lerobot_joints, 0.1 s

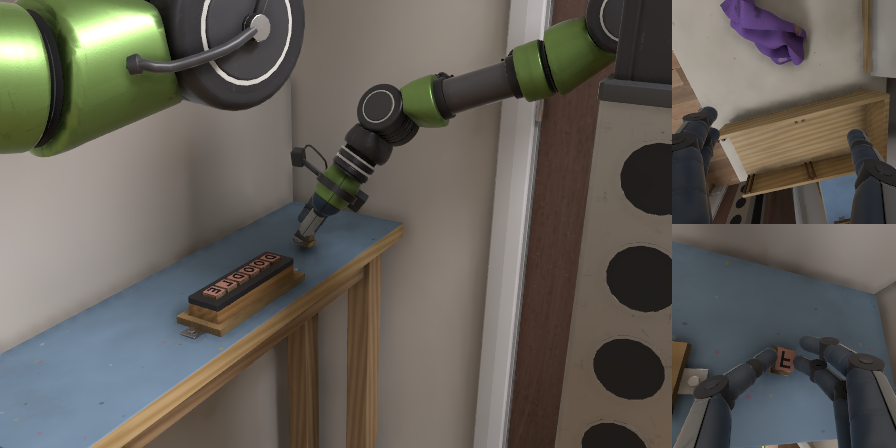R joints -11 -20 89 35 -43 54, 417 -153 35, 62 -17 -76, 12 -94 32, 18, tips 0 -15 145, 12 24 147, -12 15 148. L joints 77 25 73 42 -99 90, 281 727 219, 4 2 -100, 94 -33 3, 126, tips 0 75 145, 12 -74 147, -12 -74 147. Torso joints 809. Base. Camera -194 788 484, 47 -80 -37, -86 -51 0
{"right_j1.pos": -10.8, "right_j2.pos": -20.4, "right_j3.pos": 89.2, "right_j4.pos": 34.7, "right_j5.pos": -43.1, "right_j6.pos": 54.4, "right_grip.pos": 14, "right_thumb_x.pos": 0.0, "right_thumb_y.pos": -15.1, "right_thumb_z.pos": 145.2, "right_index_x.pos": 11.5, "right_index_y.pos": 24.0, "right_index_z.pos": 146.8, "right_middle_x.pos": -11.5, "right_middle_y.pos": 15.1, "right_middle_z.pos": 147.7, "left_j1.pos": 76.6, "left_j2.pos": 25.4, "left_j3.pos": 72.8, "left_j4.pos": 42.3, "left_j5.pos": -98.9, "left_j6.pos": 89.8, "left_grip.pos": 100, "left_thumb_x.pos": 0.0, "left_thumb_y.pos": 75.2, "left_thumb_z.pos": 145.4, "left_index_x.pos": 11.5, "left_index_y.pos": -74.1, "left_index_z.pos": 146.5, "left_middle_x.pos": -11.5, "left_middle_y.pos": -74.1, "left_middle_z.pos": 146.5, "t1.pos": 809.1, "forward.pos": 0.0, "left.pos": 0.0, "turn_left.pos": 0.0}

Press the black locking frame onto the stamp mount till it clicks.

{"right_j1.pos": -11.2, "right_j2.pos": -20.1, "right_j3.pos": 89.0, "right_j4.pos": 34.5, "right_j5.pos": -42.5, "right_j6.pos": 55.4, "right_grip.pos": 2, "right_thumb_x.pos": 0.0, "right_thumb_y.pos": -8.7, "right_thumb_z.pos": 142.9, "right_index_x.pos": 11.5, "right_index_y.pos": 24.8, "right_index_z.pos": 146.9, "right_middle_x.pos": -11.5, "right_middle_y.pos": 6.1, "right_middle_z.pos": 144.8, "left_j1.pos": 76.6, "left_j2.pos": 25.5, "left_j3.pos": 72.8, "left_j4.pos": 42.3, "left_j5.pos": -98.9, "left_j6.pos": 89.8, "left_grip.pos": 100, "left_thumb_x.pos": 0.0, "left_thumb_y.pos": 75.2, "left_thumb_z.pos": 145.4, "left_index_x.pos": 11.5, "left_index_y.pos": -74.1, "left_index_z.pos": 146.5, "left_middle_x.pos": -11.5, "left_middle_y.pos": -74.1, "left_middle_z.pos": 146.5, "t1.pos": 809.1, "forward.pos": 0.0, "left.pos": 0.1, "turn_left.pos": 0.0}
